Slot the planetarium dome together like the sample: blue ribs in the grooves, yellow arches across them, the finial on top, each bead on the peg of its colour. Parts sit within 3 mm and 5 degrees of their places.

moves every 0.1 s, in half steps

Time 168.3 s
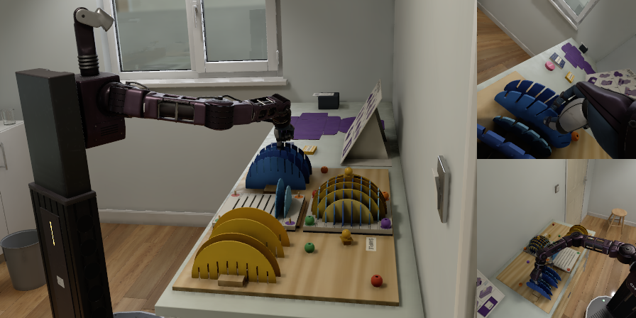C518 R528648727500600500522500598003t518527605i518551605m505533554r492532549l482532546e478599658

hold
hold
hold
Rt500507500i499493499
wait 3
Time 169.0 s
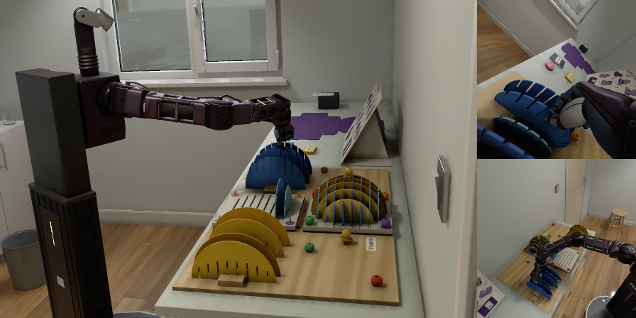C518 R528648727500600500522500598000t518532605i517545605m505533554r492532549l482532546e478599658

Rt500504499i500496499
Rt500506498i500495499
Rt500507497i500493498
Rt500508496i500492497
Rt500508495i500492496
Rt500509495i499493496
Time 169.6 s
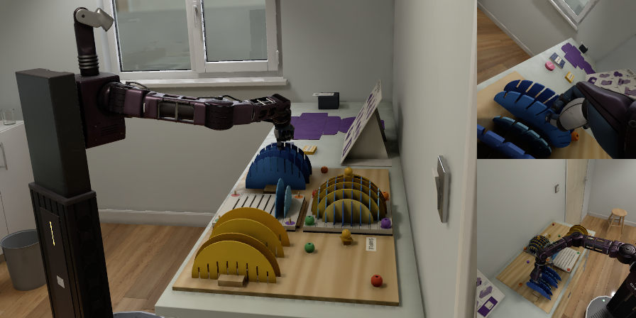C518 R528648727500600500522500598000t518532604i519544604m505533554r492532549l482532546e478599658

hold
hold
R497480502
R497458502
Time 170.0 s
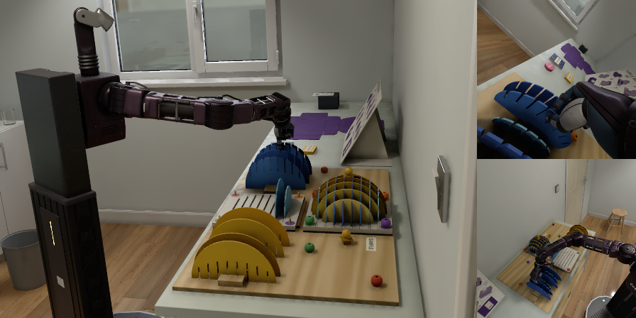C518 R528646727500600500522500598000t518533603i518544604m505533554r492532549l482532546e478598658

R497426499
R497400495499502498500
R495384484499510498500
R491388465500520500500
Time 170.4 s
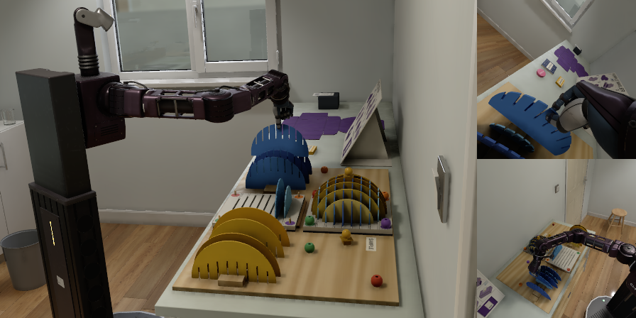C518 R527625725501600500527500596000t518533603i518544604m505533554r492532549l482532546e478592656

R486410435500534500500
R482438409497548499500
R480466396497554499500
R481484393500556500500
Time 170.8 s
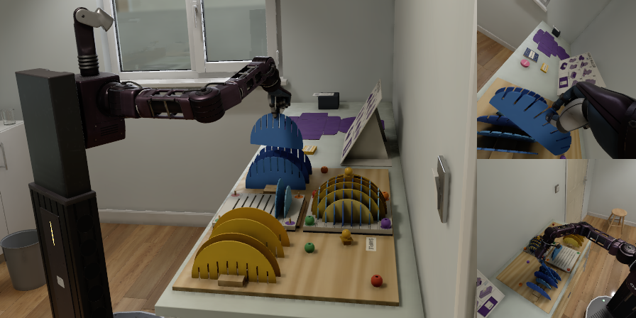C518 R524613705501600499559500581000t518533603i518544604m505533554r492532549l482532546e471587640

R480492396500556500500
R480492396497556499500
R482492395497558499500
R481492393497558499500e446500442
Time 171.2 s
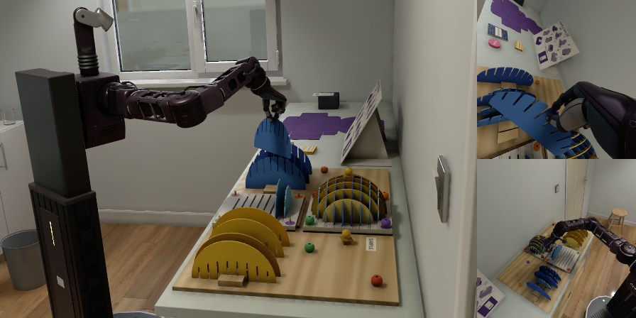C518 R520612682501600497587500549000t518533603i518544604m505533554r492532549l482532546e458586624

R482494395498556501500e446502450
R483494397498556501500e443488456
R482494395497558499500e438470457
R482494395497556499500e437458462
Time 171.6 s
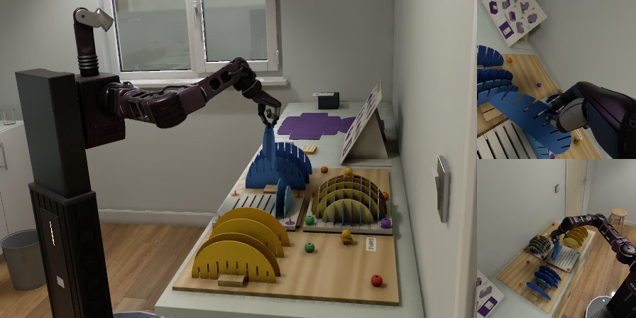C518 R516611659500600496600500510000t518533603i518544604m505533554r492532549l482532546e446584614

R482508399497554499500e441448472
R485530407497552499500e446444480
R491552439499536498500e466456491
R496564472500516500500
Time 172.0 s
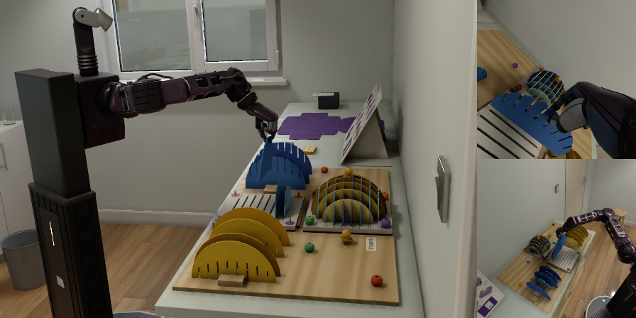C518 R513619642500600496598499479000t518533603i518544604m505533554r492532549l482532546e435573610

R497556492
R498536501
R498518504
hold
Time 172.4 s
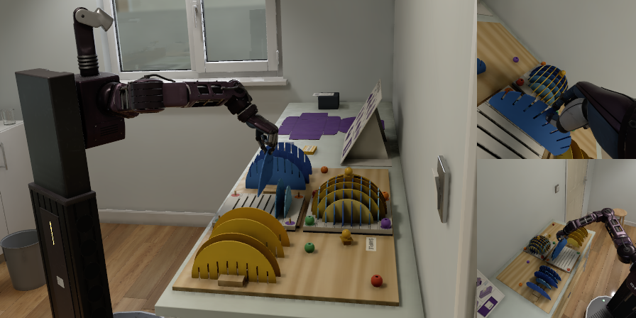C518 R513626642499600496598500478000t518533603i518544604m505533554r492532549l482532546e435573610

hold
hold
hold
hold
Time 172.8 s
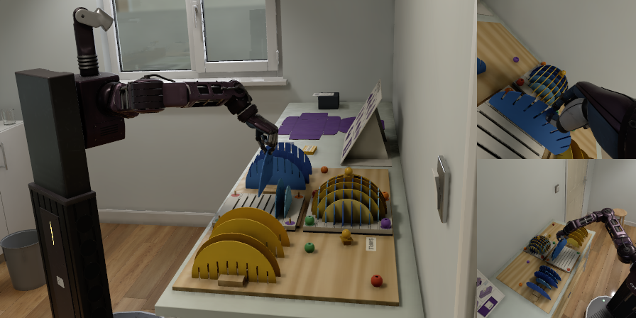C518 R513626642499600496598500478000t518533603i518544604m505533554r492532549l482532546e435573610

R502498506
hold
hold
hold
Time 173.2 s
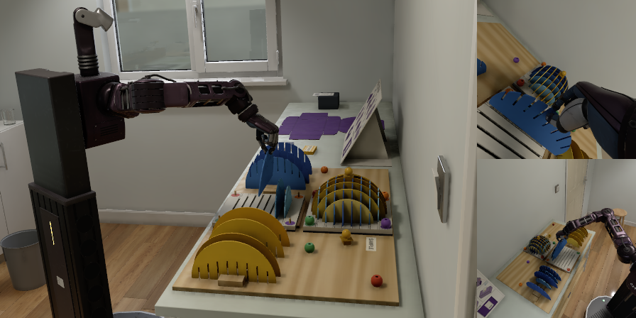C518 R513626642499600496598500478000t518533603i518544604m505533554r492532549l482532546e435573610

R498516501498500494500
R498534501497500488500
R498546501497498485500
R498552504498496487500
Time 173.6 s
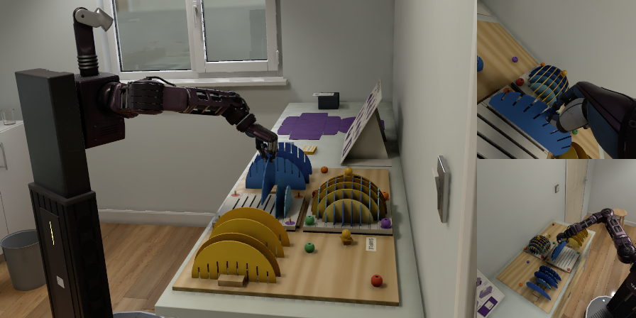C518 R513633642507600494597492479000t518533603i518544604m505533554r492532549l482532546e435574610

R498546504498498489500
R499534503
R499516503499500498500
hold
